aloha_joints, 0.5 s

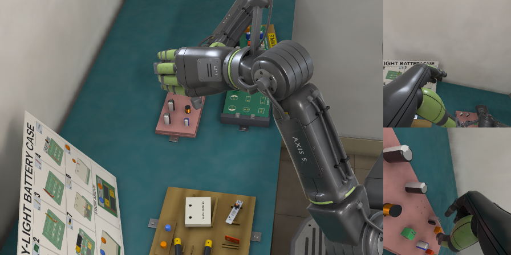R joints 85 7 -112 68 41 -86 59, 611 -134 61, 0 -68 -74, 100 0 0, 22, tips 15 21 124, 15 73 125, 7 44 74, -10 40 66, -22 39 59. L joints 63 64 -10 108 90 -82 72, 467 283 462, 22 -81 -55, -96 -27 1, 96, tips 15 12 123, 21 -106 124, 4 -106 125, -13 -107 122, -28 -104 102. Torso joints 407. Base. Camera 310 992 1022, 17 -69 -71, -98 -19 -5
[1.095, 1.115, -0.180, 1.879, 1.577, -1.430, 1.254, 1.00, 0.015, 0.012, 0.123, 0.021, -0.106, 0.124, 0.004, -0.106, 0.125, -0.013, -0.107, 0.122, -0.028, -0.104, 0.102, 1.479, 0.129, -1.952, 1.186, 0.723, -1.507, 1.030, 0.23, 0.015, 0.021, 0.124, 0.015, 0.073, 0.125, 0.007, 0.044, 0.074, -0.010, 0.040, 0.066, -0.022, 0.039, 0.059, 0.407, 0.000, 0.000, 0.000]

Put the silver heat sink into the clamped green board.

[1.095, 1.115, -0.180, 1.879, 1.577, -1.430, 1.254, 1.00, 0.015, 0.012, 0.123, 0.021, -0.106, 0.124, 0.004, -0.106, 0.125, -0.013, -0.107, 0.122, -0.028, -0.104, 0.102, 1.466, 0.123, -1.955, 1.159, 0.711, -1.485, 1.027, 0.22, 0.015, 0.024, 0.124, 0.015, 0.070, 0.125, 0.007, 0.043, 0.074, -0.010, 0.040, 0.066, -0.022, 0.039, 0.059, 0.407, 0.000, 0.000, 0.000]
